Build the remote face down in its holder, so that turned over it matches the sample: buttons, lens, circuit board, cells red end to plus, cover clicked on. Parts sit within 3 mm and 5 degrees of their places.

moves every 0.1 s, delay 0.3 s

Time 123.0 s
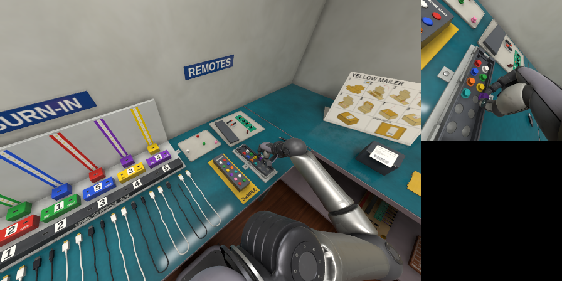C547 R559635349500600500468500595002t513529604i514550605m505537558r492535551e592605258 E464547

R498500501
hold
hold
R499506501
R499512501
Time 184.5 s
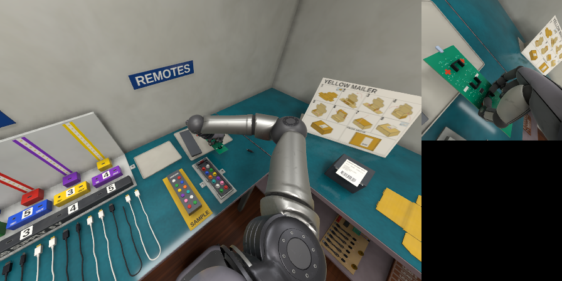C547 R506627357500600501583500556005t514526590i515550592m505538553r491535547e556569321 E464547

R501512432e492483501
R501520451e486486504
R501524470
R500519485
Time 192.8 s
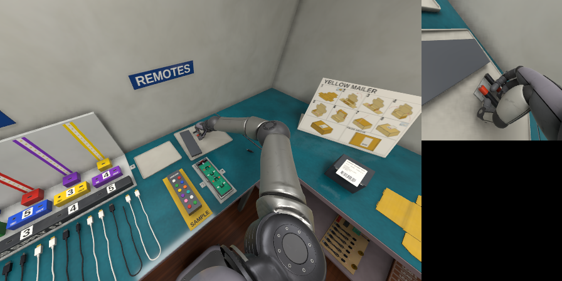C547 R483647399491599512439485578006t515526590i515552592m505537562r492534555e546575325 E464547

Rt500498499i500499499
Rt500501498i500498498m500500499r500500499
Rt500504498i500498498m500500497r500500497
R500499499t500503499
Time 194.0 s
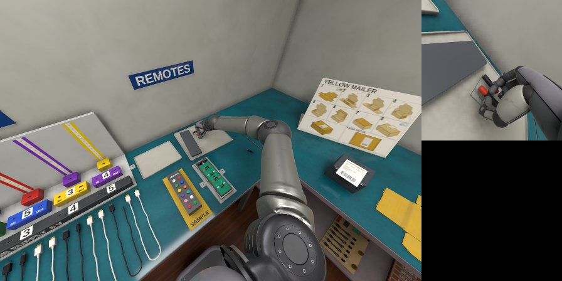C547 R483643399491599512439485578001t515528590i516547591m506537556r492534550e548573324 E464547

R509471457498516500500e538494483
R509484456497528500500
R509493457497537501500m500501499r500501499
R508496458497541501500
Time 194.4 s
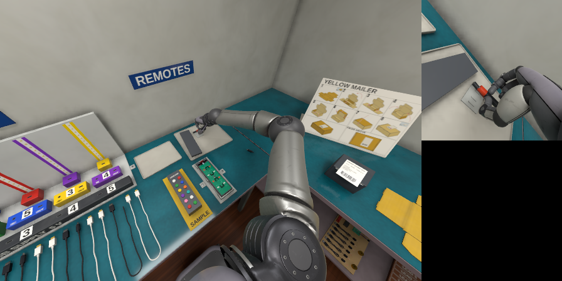C547 R485631392491599512441485579001t515529591i516547592m506537554r492535548e558568320 E464547

R509497457497543501500
R509498456496543501500
R510499456496543500500
R509500455495543500500
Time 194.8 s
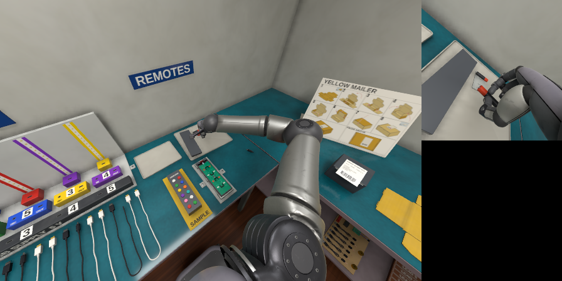C547 R488628377495599510479489597001t515529591i516547592m506538553r492536547e562568318 E464547

R510500455495543500500e479497509
R509500455495543500500
R510501455494543500500
R510501454494541500500
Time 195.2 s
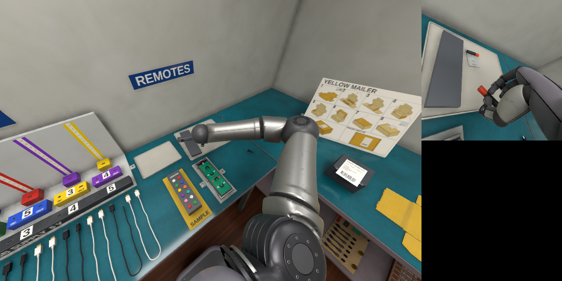C547 R492628362498600507529493596001t515529591i516547592m506538553r492536547e557566321 E464547

R510506452495533500500e486494504
R511512451497523499500e490493502
R509520461498513499500e493498502
R506524473
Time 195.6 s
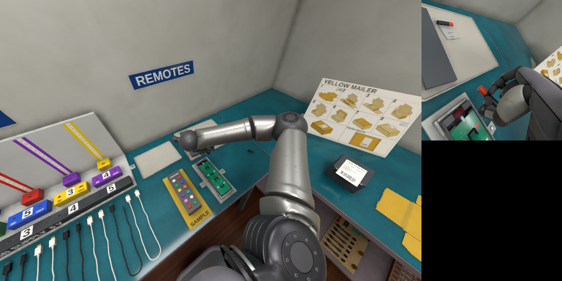C547 R496628347499600503570499571001t515529591i516547592m506538553r492536547e551565323 E464547

R503519486
hold
R500503498499500500500
R499500499
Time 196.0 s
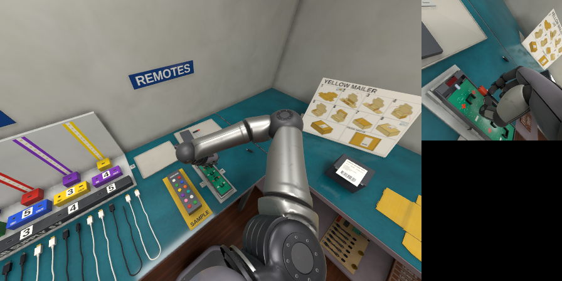C547 R499634335500600501580499559001t515529591i516547592m506538553r492536547e549565324 E464547

hold
hold
R499504499499503499500
R499508499498505498500
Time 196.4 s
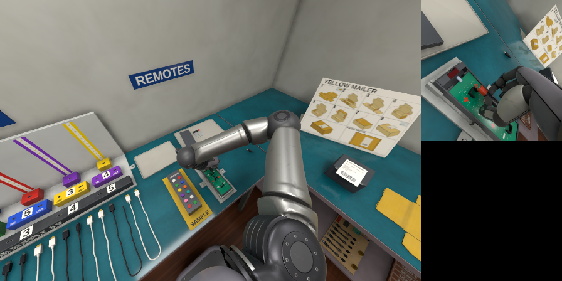C547 R499636334500600500581500559001t515529591i516547592m506538553r492536547e549565324 E464547

R500511499
R500510499
R500506498
R500502498
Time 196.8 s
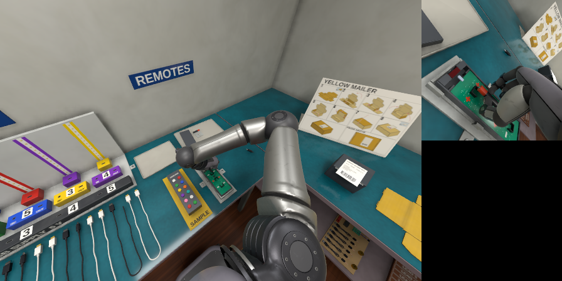C547 R499638334502600498583500556001t515529591i516547592m506538553r492536547e547566324 E464547

R500500498
hold
hold
Rt501504498i501496498
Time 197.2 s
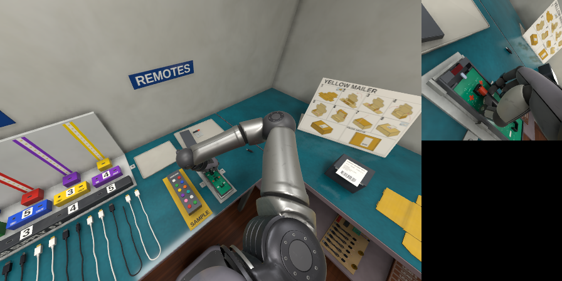C547 R499640334502600498583500556001t515529591i516547592m506538553r492536547e546567325 E464547

Rt500501499i500499499
Rt500499500i500501500
Rt500498500i500502500
Rt500496500i500504500
Rt500496500i500504500
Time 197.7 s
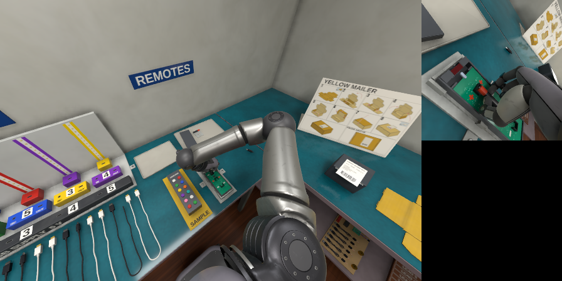C547 R499640334502600498583500556002t515528590i516547592m506538553r492536547e546567324 E464547

Rt500498500i499505500m500499502r500499502
Ri499503500m500499505r500499504
R500499499m500498506r500499504
R500494499m500499506r500499505
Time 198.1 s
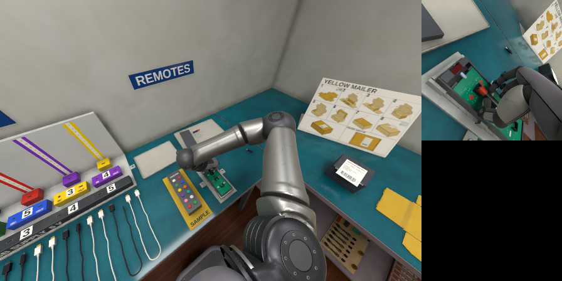C547 R499640334502600498583500556008t515524590i516552592m506538553r492535547e547567324 E464547

R500489499m500500505r500499504
R500489499r500500503
Rr500500502
hold
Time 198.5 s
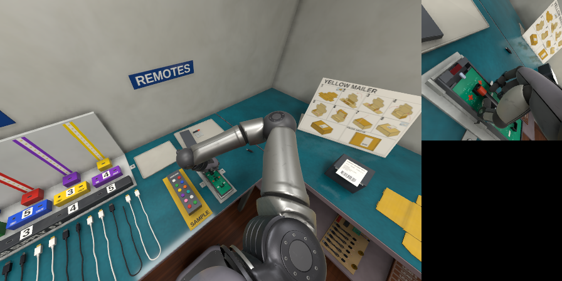C547 R499639334502600498583500556008t515525590i515554592m506536561r492534553e547566324 E464547

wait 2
Rt500505500i500495500
hold
Ri501495500
Ri501495500
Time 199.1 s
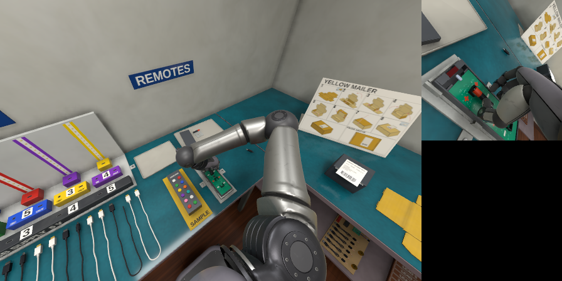C547 R499637334502600498583500556008t515525590i515553592m506537562r492534555e548565324 E464547

Rt500502500i501495500
Rt500502500i500495500
Rt500503500
Rt500504500
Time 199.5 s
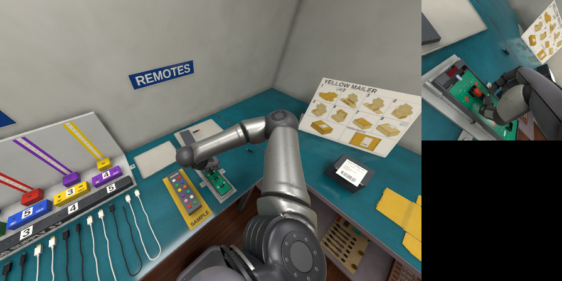C547 R499637334502600498583500556000t515530590i516547592m506537562r492534555e547565324 E464547

R499500499501499501500t500504500
R498501500502497502500t500504500
R498504500502496502500t500503498i501496497
R498507500t500502498i501496497m500500498r500500498
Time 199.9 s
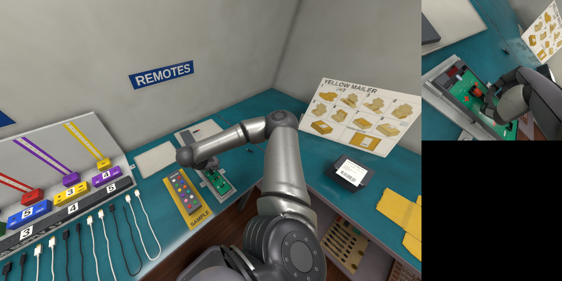C547 R499637334502600498583500556000t515533591i516543592m506537562r492534555e548565324 E464547

R499509499i501496498m500500497
R499510499r500500497
R500510499t503514492i503487491m500500498
R500510499t505524482i505478480m500500498r500500498
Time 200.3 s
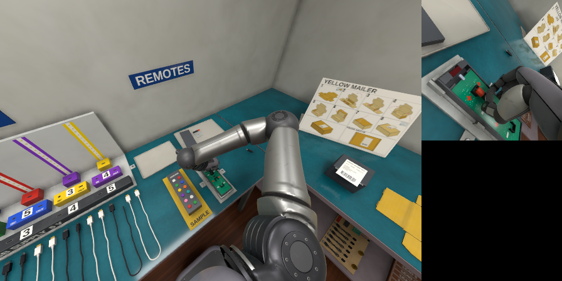C547 R498639334500600500581500559000t514534590i516543591m506537561r492534554e548566324 E464547

R500499499t507529473i507474472m500500497r500500498e502502500
R500482499r500500498e507498498
R500474500m500500497r500500498e508492496
R500477499r500500498e507494497
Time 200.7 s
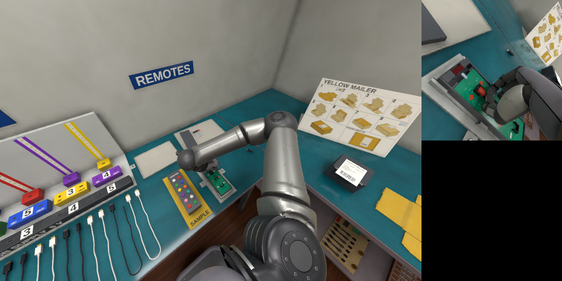C547 R498640335500600501581500559000t514534589i516542590m506537558r492534552e547566325 E464547

Rt507526474i507474473m500500498r500501498e503496498
Rt506524478i506476477m500501498
R499499500t506522480i506478479m500501499r500501499
Rt505520483i505479482
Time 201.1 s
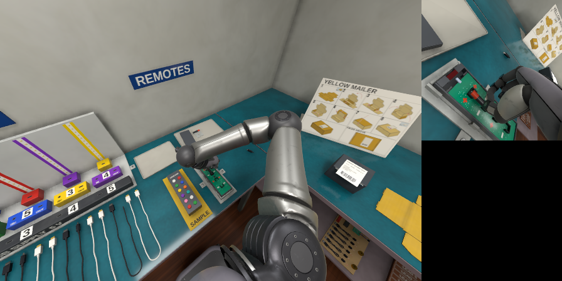C547 R499633334500600500581500559000t514537590i516543591m506537555r492534549e550565323 E464547

Ri505480482m500500501r500501500
Rt504518484i505482484m500501498r500501499
Rt504515486i505484486m500500498r500501498
Rt503514487i504485487m500500498
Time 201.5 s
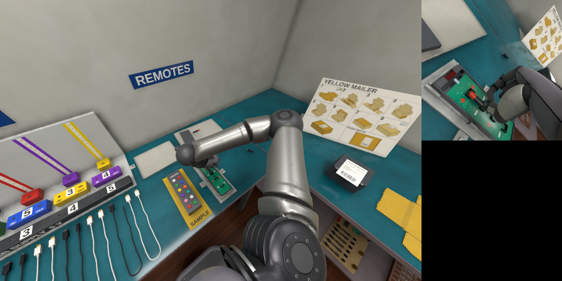C547 R499633334500600500581500559000t514536590i516543591m506538554r492535548e550564323 E464547

Ri504486488m500501498r500501498
R499498500t503511491i504489491m500501498
R497491507t502506493i502495494m500499501r500499501
R494484517500499500500t501495498i501506499m500499505r500497505e497488499
R490483531500492500500t500487501i499515502m499498510r500497509e496485498
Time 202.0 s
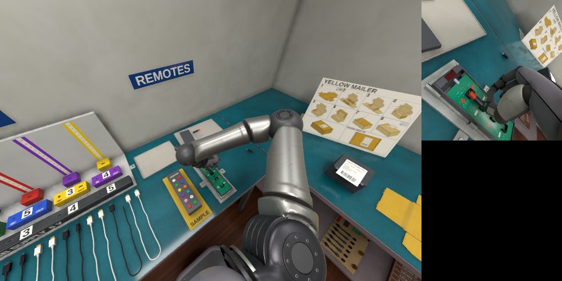C547 R499633334500600500581500559000t514535590i516542591m506539551r492537545e550564323 E464547

R487488541501484500500t500486502i499516503m500499506e497487498
R486494547501474500500t500490502i499510502m500500505r500500505e502495498
R486497548502466500500t500497501i499503501m500500504e507501498
R486498547502461500500i500499500
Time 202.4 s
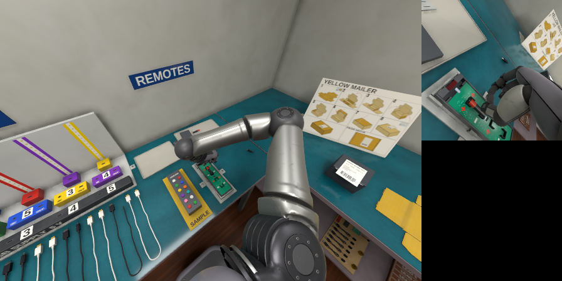C547 R496629341500600500578500563004t514527589i516552591m505537558r492533552e549561323 E464547

R487499546502459500500t500501500i500498500r500500501
R487499547503459500500t500501500
R486499547503459500500t500501500
R486499547503459500500t500502500
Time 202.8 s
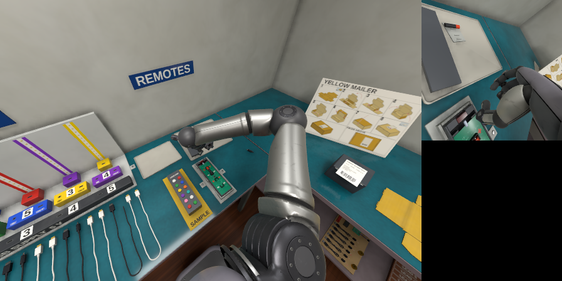C547 R492628358500600501549500587012t514522590i515557592m505536562r492534555e551561322 E464547

R486499546502459500500i499499500
R486499546502459500500e499508502
R487500546502459500500t500501500i500499500
R487500545502461500500
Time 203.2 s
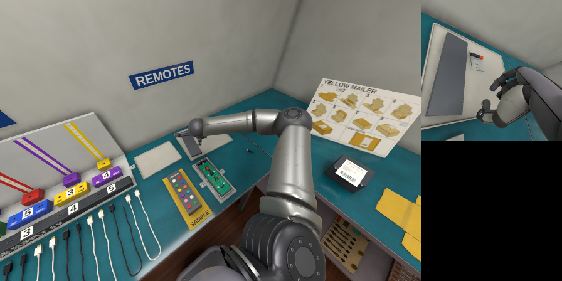C547 R487628374499600502503498600011t514523590i515556592m505536562r492534556e554562321 E464547

R487500544502463501500
R487506543502472501500
R487516544503483501500
R489526535
